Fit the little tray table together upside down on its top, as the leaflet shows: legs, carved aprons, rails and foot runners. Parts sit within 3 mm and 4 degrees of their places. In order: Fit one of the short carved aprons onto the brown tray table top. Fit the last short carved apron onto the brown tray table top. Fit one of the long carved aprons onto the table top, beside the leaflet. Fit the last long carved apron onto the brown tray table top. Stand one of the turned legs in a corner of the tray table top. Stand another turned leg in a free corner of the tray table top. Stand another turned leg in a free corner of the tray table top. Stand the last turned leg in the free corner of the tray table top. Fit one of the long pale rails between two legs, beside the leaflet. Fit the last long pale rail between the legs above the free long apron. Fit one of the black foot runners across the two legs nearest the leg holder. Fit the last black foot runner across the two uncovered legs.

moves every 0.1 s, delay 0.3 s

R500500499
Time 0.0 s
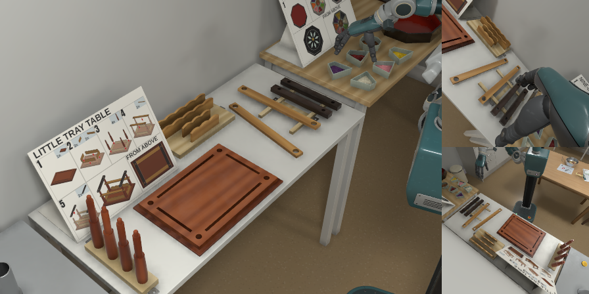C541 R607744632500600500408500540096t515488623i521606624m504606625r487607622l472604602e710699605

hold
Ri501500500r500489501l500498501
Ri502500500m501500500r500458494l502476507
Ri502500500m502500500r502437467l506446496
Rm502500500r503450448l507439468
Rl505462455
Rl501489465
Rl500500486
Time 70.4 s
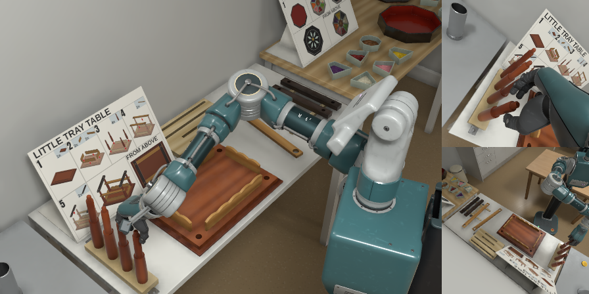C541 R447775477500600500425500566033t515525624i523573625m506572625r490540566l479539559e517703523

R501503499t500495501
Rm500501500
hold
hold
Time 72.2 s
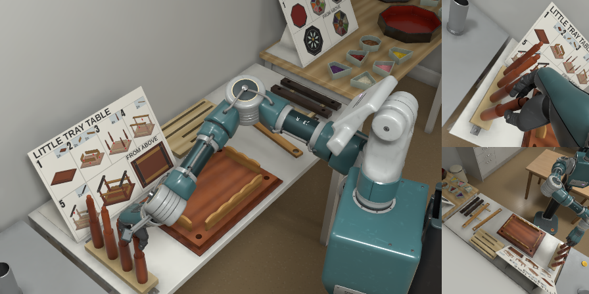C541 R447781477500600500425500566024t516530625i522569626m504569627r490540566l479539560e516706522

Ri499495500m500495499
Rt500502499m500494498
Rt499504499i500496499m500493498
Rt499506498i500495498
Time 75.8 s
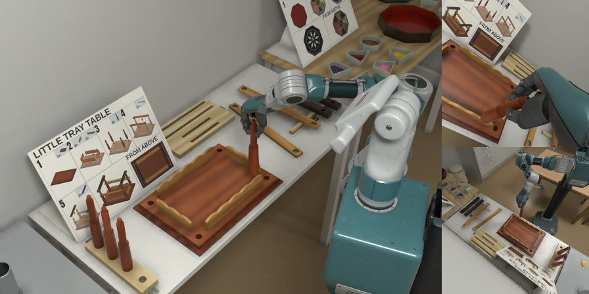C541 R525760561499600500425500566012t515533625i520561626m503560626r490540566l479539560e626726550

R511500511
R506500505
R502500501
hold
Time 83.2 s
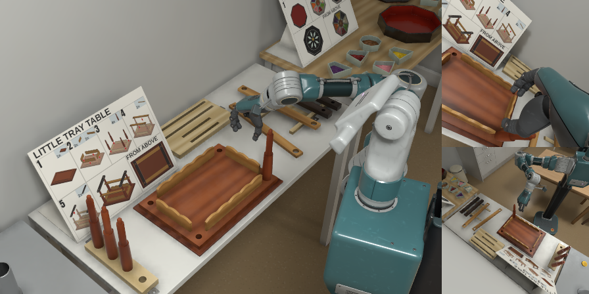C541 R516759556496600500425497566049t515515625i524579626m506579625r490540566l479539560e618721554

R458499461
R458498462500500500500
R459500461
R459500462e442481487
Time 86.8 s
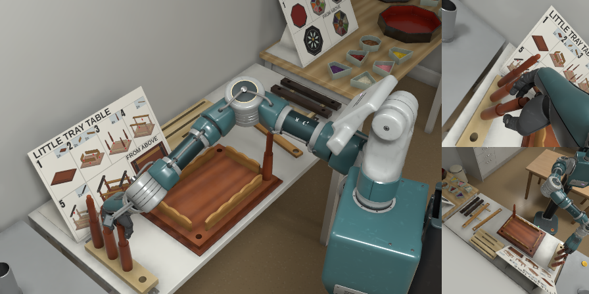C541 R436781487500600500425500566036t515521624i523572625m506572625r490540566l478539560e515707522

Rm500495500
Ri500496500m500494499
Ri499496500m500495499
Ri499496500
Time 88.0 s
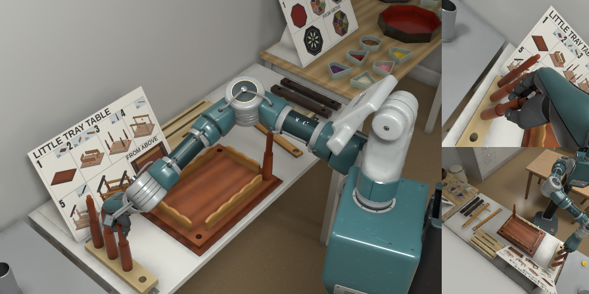C541 R436781487500600500425500566013t516532625i521561626m504559626r490540566l478539560e515707522

R501482500t499503499i500500499m500500499e503488501
R502473503t499505499i501502500
R506466509t499507499i501502500m500499499
R510464517t499508498i501499499m500497498
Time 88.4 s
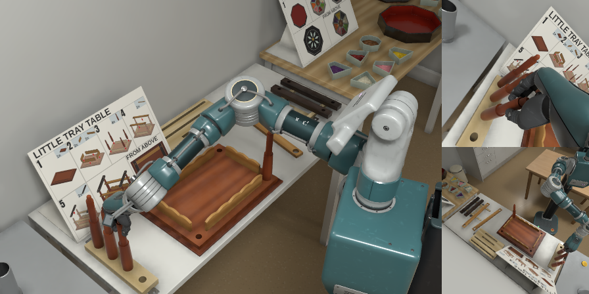C541 R436780487500600500425500566013t515532625i521560626m504560626r490540566l478539560e516707523

R515468528t500508498i500497499m500494498
R519475536t500508498i499493498e527487527
R523485543e532490530
R525491546
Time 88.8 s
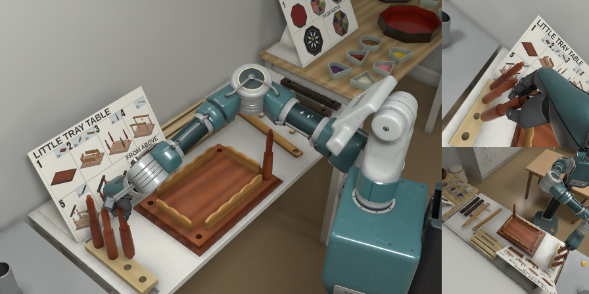C541 R438767491500600500425500566013t514534625i522563626m504562626r490540566l478539560e520699526

R527497548t499501499i499497500m501497500
R527499549i499496499m501496499
R527499549t500503498i499495499m502495499e541504527
R527499549t500506498i499495499m501494498e540504523
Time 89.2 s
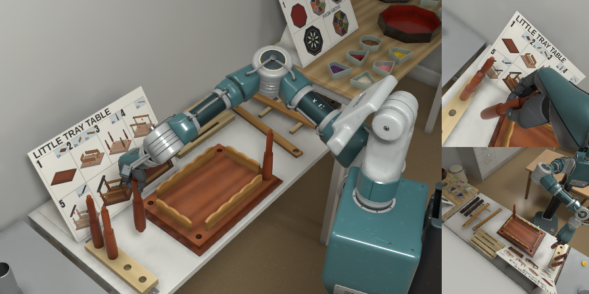C541 R447760508500600500425500566012t514533625i521561626m503561626r490540566l478539560e533695539

R527499549t501510497i499495499m501495497e541506521
R527500550t502513497m500496498e542508519
R527499550e541509516
R526499549e539509513
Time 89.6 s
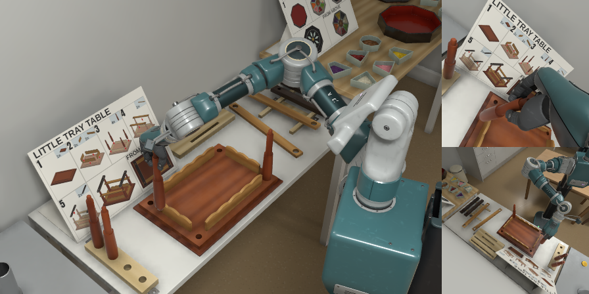C541 R458760528500600500425500566013t514531624i521559626m505559626r490540566l478539560e550697550

R527499549t500503500i501501500m499500500
R527499549t500505500i502503500m498499499
R527499549t501507499i502504500
R527499549t501509498i502502500m499497498
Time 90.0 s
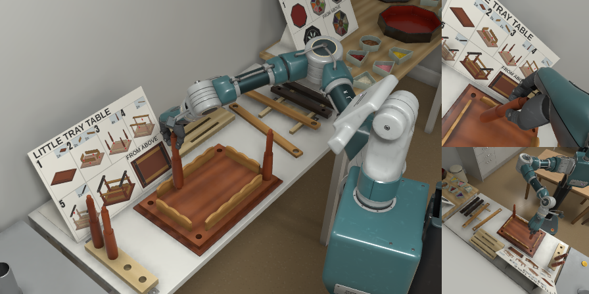C541 R469760549500600500425500566013t515532625i520560626m505560626r490540566l478539560e567700557

R527499550t501509497i500498499m501495497e528509503
R527499550i499496499m502493497e526506501
R526498548
R525499546t498498500i498495499m501497500
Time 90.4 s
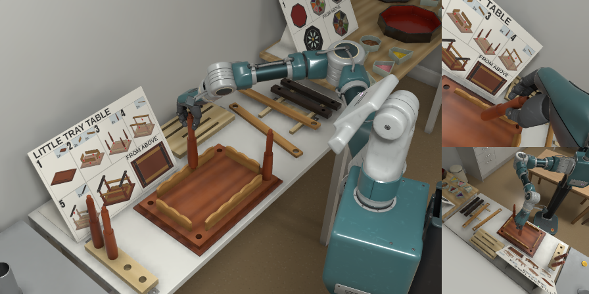C541 R480760570500600499425500566013t515535625i522564626m502562626r490540566l478539560e582705560

R524499543m501495500
R522500539t497499499i498495499
R517499530t498502499i499495499m501494498
R513500522t499507498
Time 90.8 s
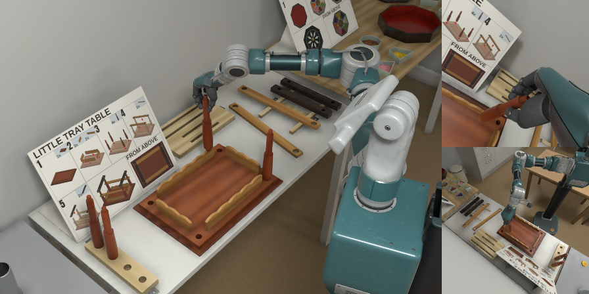C541 R491760591500600499425501566013t516534625i522562626m504561626r490540566l478539560e591708560

R508499513t501511498m500498498
R505499507
hold
hold
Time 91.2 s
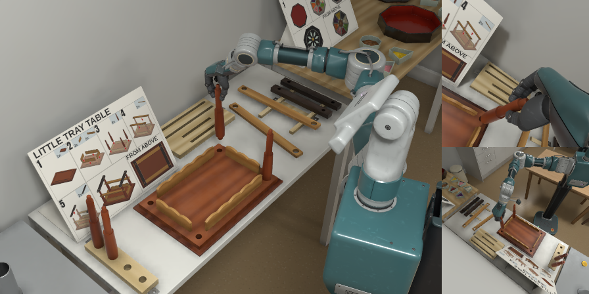C541 R498761604500600499425501566014t513529625i520558625m505558626r490540566l478539560e595710560

hold
hold
hold
hold
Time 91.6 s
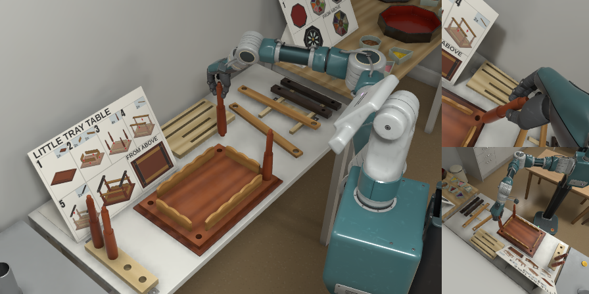C541 R499761606500600500425500566013t514532625i520560626m504560626r490540566l478539560e595711560

hold
R501501497500500501500
R501505497500500502500
R502511498499500503500
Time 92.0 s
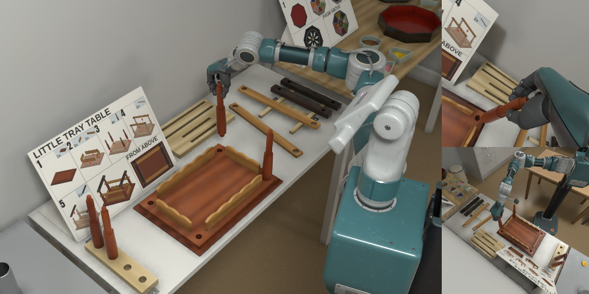C541 R499761606500600500425500566013t514532625i520560626m504560626r490540566l478539560e595711560

R502514499499500503500
R502516499499500503500
R501516498
R501514497
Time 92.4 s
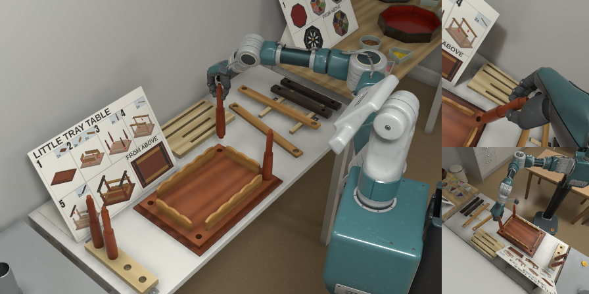C541 R499763606498600499425499566013t514532625i520560626m504560626r490540566l478539560e596712560

R500510497
R501506498
hold
R501500499
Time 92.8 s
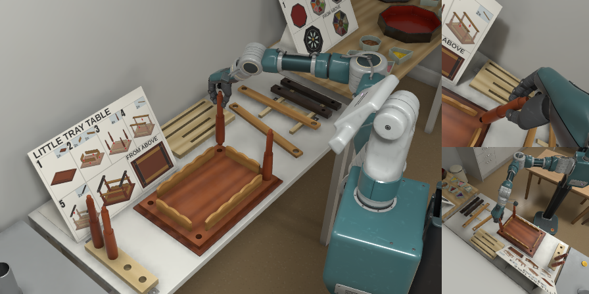C541 R499770606495600498425498566013t514532625i520560626m504560626r490540566l478539560e597713560

hold
hold
hold
R501500498
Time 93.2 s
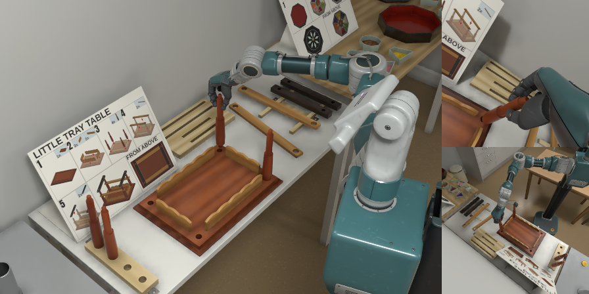C541 R499772606495600498425498566013t514532625i520560626m504560626r490540566l478539560e597714560

hold
R501501498e498498500
R500501498e498497500
R500500498e498498500
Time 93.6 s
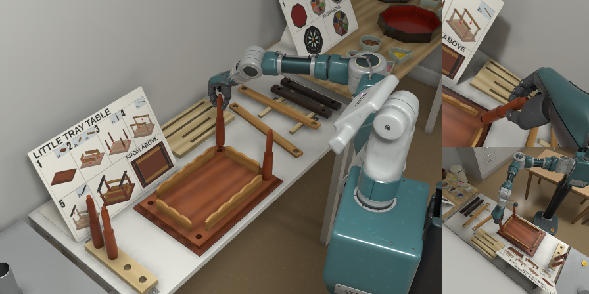C541 R499772606495600498425498566013t514532625i520560626m504560626r490540566l478539560e597714560

hold
hold
hold
R500501498
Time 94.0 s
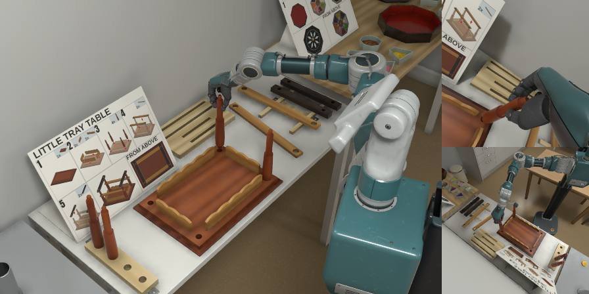C541 R499773606495600498425498566013t514532625i520560626m504560626r490540566l478539560e596713560

R499503498
R499505498
R500504498
R501504499
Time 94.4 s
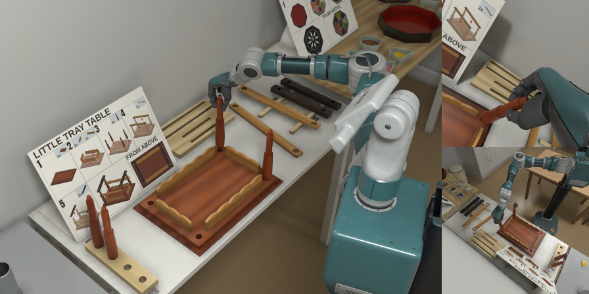C541 R499773606495600498425498566013t514532625i520560626m504560626r490540566l478539560e596713560

R501503499
R501504499
R501504499
R501505499
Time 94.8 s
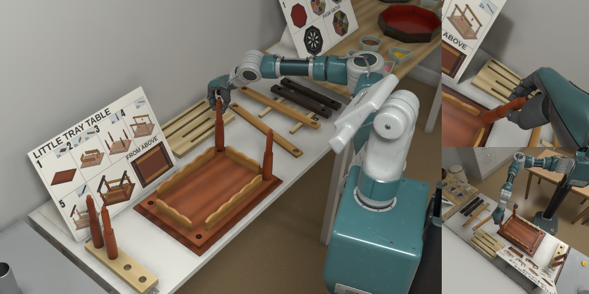C541 R499775606495600498425498566013t514532625i520560626m504560626r490540566l478539560e596713560

R501505498
R501503498
hold
hold
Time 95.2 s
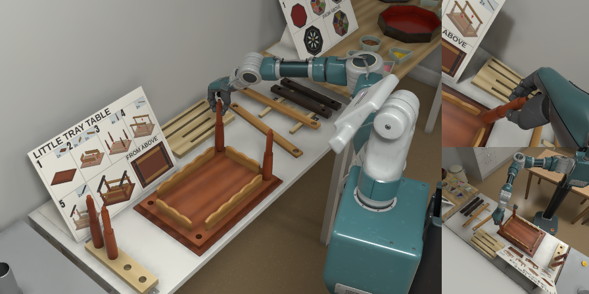C541 R499778606495600498425498566013t514532625i520560626m504560626r490540566l478539560e595714560

R500501498
R500503498
R501504498
R501503499
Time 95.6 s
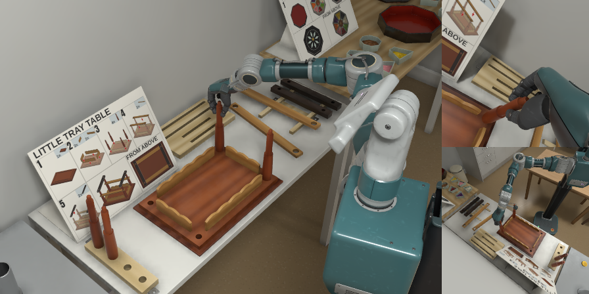C541 R499779606495600498425498566013t514532625i520560626m504560626r490540566l478539560e595714560

hold
R501500498
hold
hold
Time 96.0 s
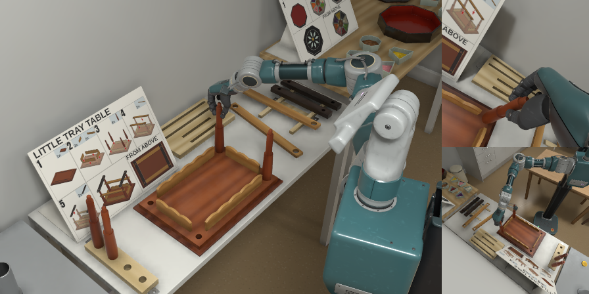C541 R499780606495600498425498566013t514532625i520560626m504560626r490540566l478539560e595714560

Rt499492500i500504500m500504500
Rt499491500i499504500
Rt499490500m501504500
Rt499490499i500504500m500504499
Rt499496499i501504500m500504499
Rt500499500i501504500m499505500
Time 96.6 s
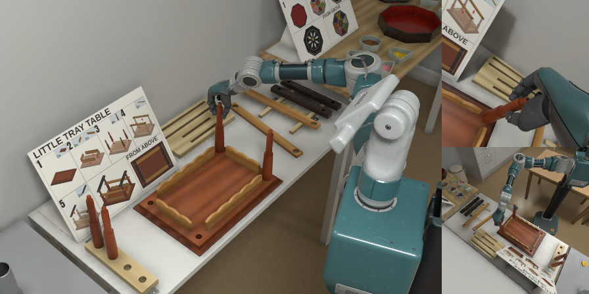C541 R499781606495600498425498566021t513527625i520562626m504563625r490540566l478539560e595714560

Rt500502500i501504500m500506501
Rt500502500i501504500m500505501
Ri501504500
Ri500503500
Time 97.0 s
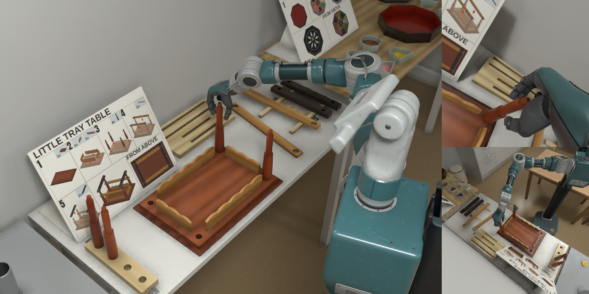C541 R499781606495600498425498566033t512519624i520567626m504568625r490540566l478539560e595714560

hold
hold
R501491498t503498501i503503500m502502500
R501480498t503493501i503507500m502507500
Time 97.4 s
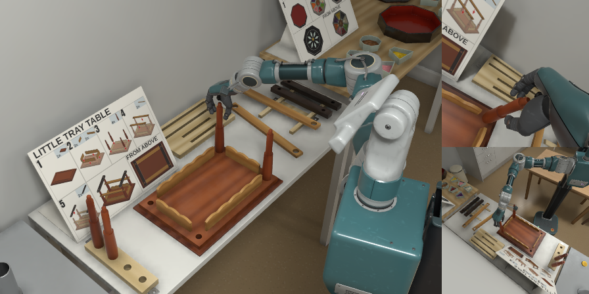C541 R499781606495600498425498566036t512521624i521571626m504573626r490540566l478539560e595714560

R500468498t502494500
R500461498
R496460493
R492464486t500499500
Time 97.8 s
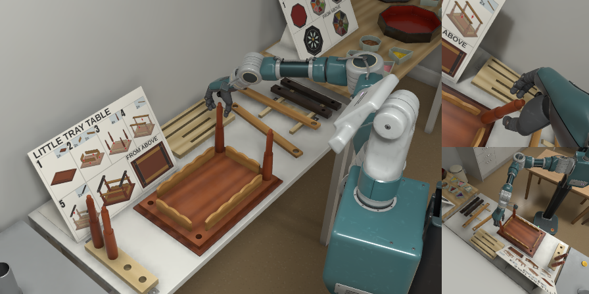C541 R499776606495600498425498566045t515517625i523577626m506577626r490540566l478539560e596714560

R485476476e492490500
R479488467
R474496458
R471499453500500499500
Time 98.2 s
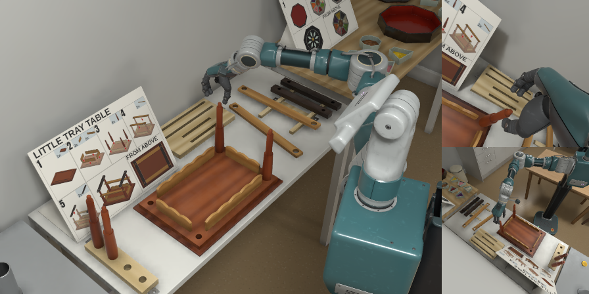C541 R496761603495600498425497566050t515514624i524579626m506580626r490540566l478539560e596712560

R470499452
R469499452e471490499
R469499452e468487497
R469499451500500499500
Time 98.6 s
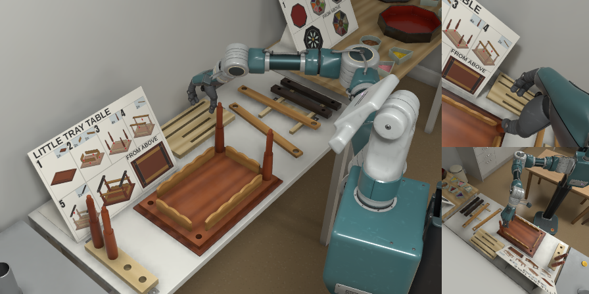C541 R485759586496600498425498566050t515514625i524579626m506580626r490540566l478539560e590708560

R470499451
R470499452
R470499452
R470499452e459490487
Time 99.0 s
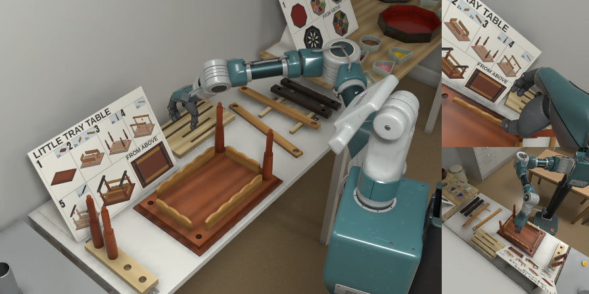C541 R472759567497600499425499566050t515514625i524579626m506580626r490540566l478539560e578703559

R470500451501500499500e458489484
R469499451e457491481
R469500451e458494479
R469499452
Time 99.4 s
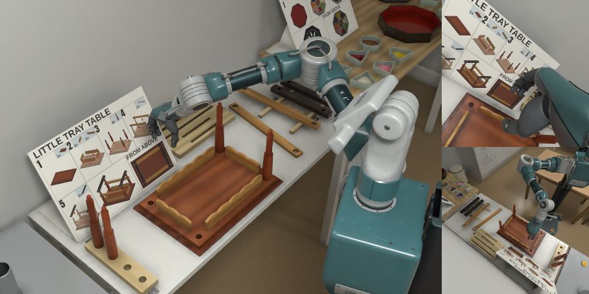C541 R459759548497600499425499566050t515514625i524579626m506580626r490540566l478539560e562700555

R470499452
R470499452500500499500
R470499452e461499468
R470499452e462499465
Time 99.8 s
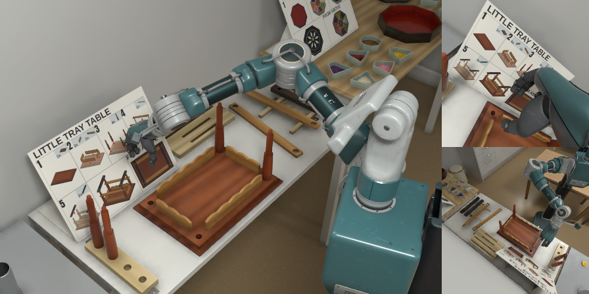C541 R446759529498600499425499566050t515514625i524579626m506580626r490540566l478539560e544697547

R472499455501500500500e467501466
R475500459e470504467
R480504466e476505471
R485507474
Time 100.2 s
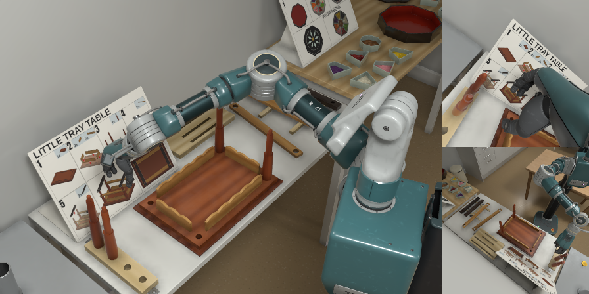C541 R433759510500600499425500566050t515514625i524579626m506580626r490540566l478539560e528696534

R491510485
R496511492
R500508497
hold
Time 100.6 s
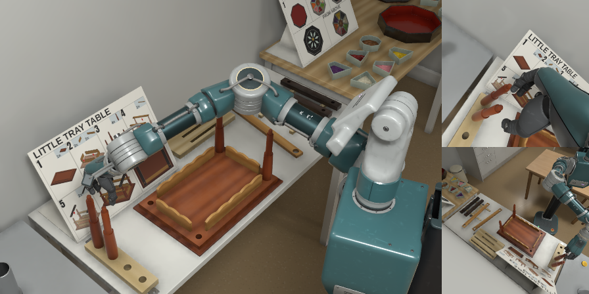C541 R425761497500600500425500566050t515514625i524579626m506580626r490540566l478539560e517698522

hold
R500506499500499500500t500503500i500497500m500497500
R500513500t500505500i500495500m500494500
R501519500t500505500i500494500
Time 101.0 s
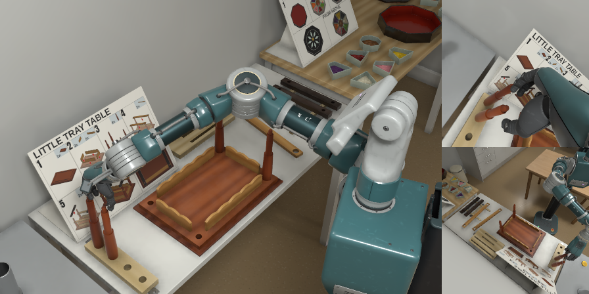C541 R425764496500600500425500566050t515514625i524579626m506580626r490540566l478539560e516700521

R501521499t500505500m500496500
R501524498t500505499i500497499m500497499
R501526498t500501500i500499500m500499500
R501523499t500501500e495512496
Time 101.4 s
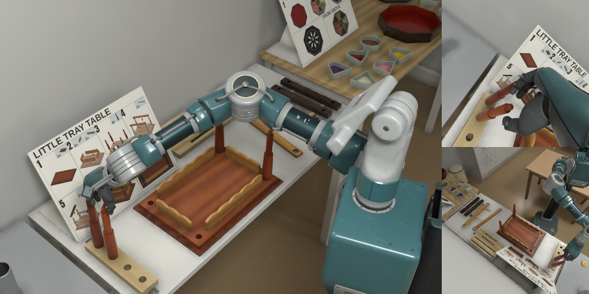C541 R425770497500600500424500566040t515519625i524574626m506574626r490540566l478539560e515702521

R501518499e496508496
R501508498500500500500
hold
R501500499
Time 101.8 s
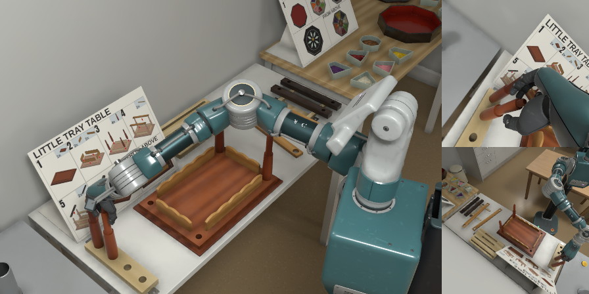C541 R424780497500600500425500566036t515521624i524572626m506573626r490540566l478539560e514708520

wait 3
Rt501510500i498496500m498496501
R501499499
Rt501510500m498496501
Ri499496500m499495500
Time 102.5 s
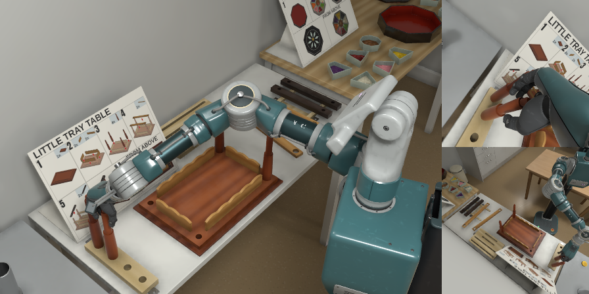C541 R424781496500600500425500566036t515522624i524572626m506573626r490540566l478539560e514708520

Ri500496500m500494499
Ri500496500m500494499
Ri500496500m500494499
Rt500501500i499496500
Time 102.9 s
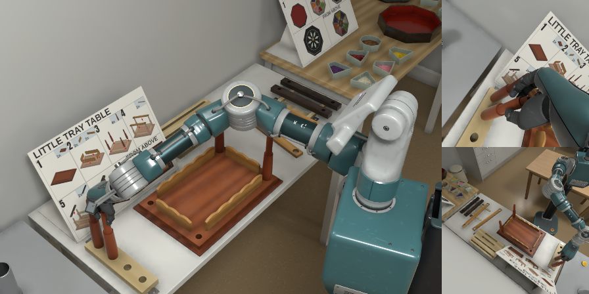C541 R425781496500600500425500566020t516533625i522568626m504568627r490540566l478539560e514708520

Rt500502500i499496500m500494499
Rt500504499m500493498
Rt500506498i500496499m501493497
Rt499507498i500495498
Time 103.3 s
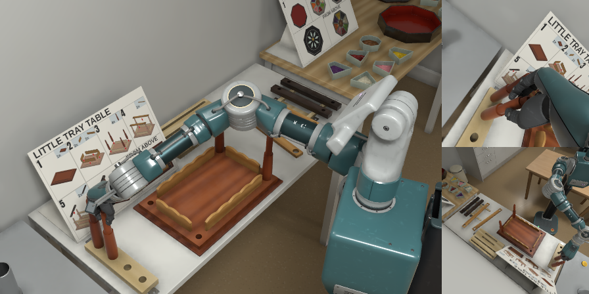C541 R425781496500600500425500566015t516532625i521563626m504562626r490540566l478539560e514708520

Rt499508498i500494498m501495497
Rt499511497i500494498m501496498
R501497499
R501494499
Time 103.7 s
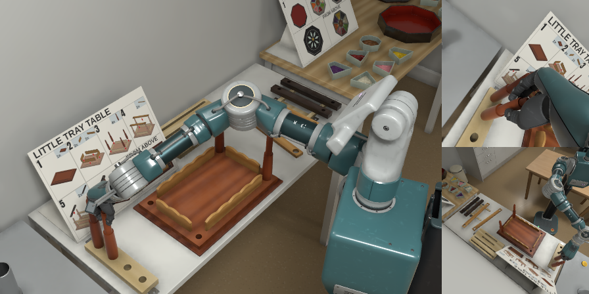C541 R424781497500600500425500566013t516532625i521560626m504559625r490540566l478539560e514708520

R501487499
R503479499
R507470500
R514464502
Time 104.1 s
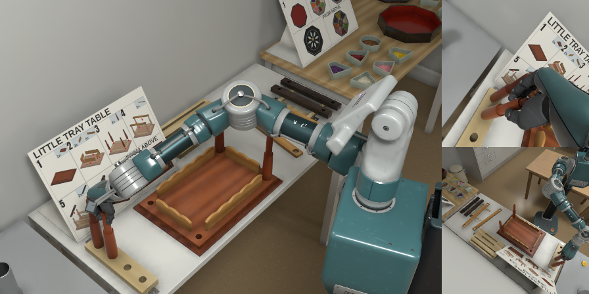C541 R425780497500600500425500566012t516532625i521559625m505560625r490540566l478539560e514708520

R524465505e517477517
R534471508e523477522
R542479511
R548488513
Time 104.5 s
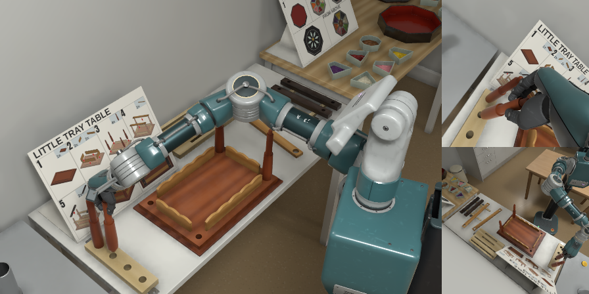C541 R427770497500600500425500566012t516532625i521559625m505560625r490540566l478539560e517702523

R551494513
R553498513e536494529
R554499514e538495527
R553499513e540498526
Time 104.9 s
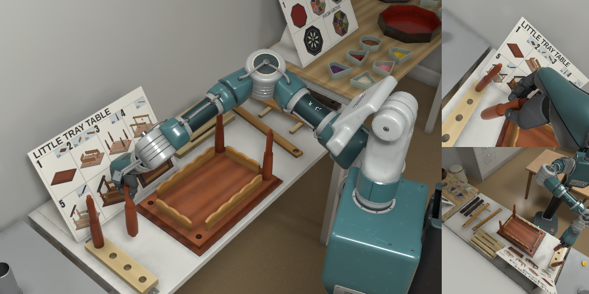C541 R443760502499600500425500566012t516532625i521559625m505560625r490540566l478539560e529694534

R550500512e539502523
R545500511e537503520
R538501509
R529501507
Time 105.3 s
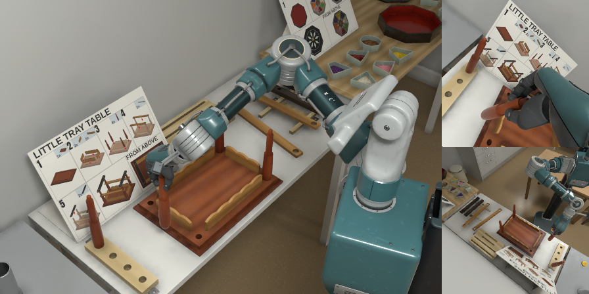C541 R465760508499600500425499566012t516532625i521559625m505560625r490540566l478539560e545692546

R520502504
R512501502
R506500500
hold
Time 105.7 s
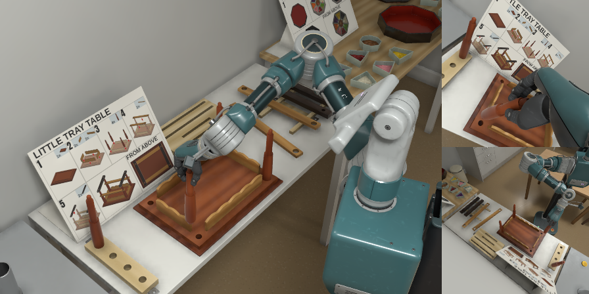C541 R481760512499600500425500566012t516532625i521559625m505560625r490540566l478539560e558694553

hold
hold
R501502499
R501506499
